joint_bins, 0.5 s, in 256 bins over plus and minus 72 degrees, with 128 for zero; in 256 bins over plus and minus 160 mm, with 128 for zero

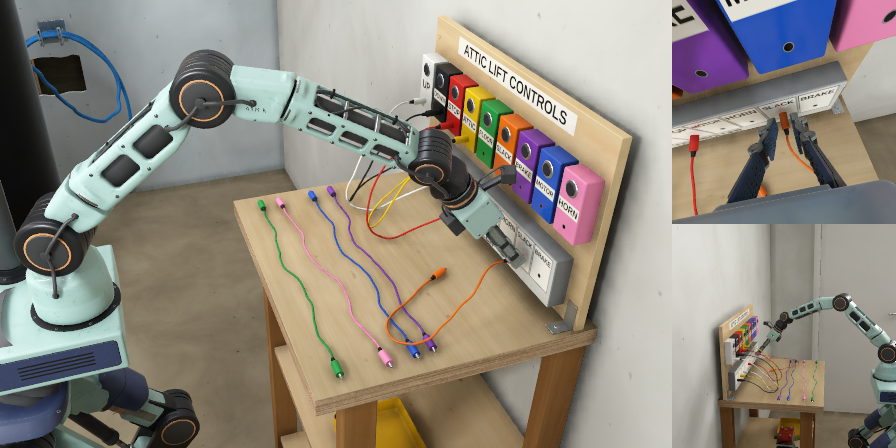R joints 17 42 0 73 23 30 -34, 772 -175 93, 62 1 -79, 1 -100 -1, 25. Torso joints 269. Base. Camera 159 -1032 823, 27 79 -55, 95 -32 0

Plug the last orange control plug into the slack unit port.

149 109 148 153 136 131 96 46 128 128 128 128
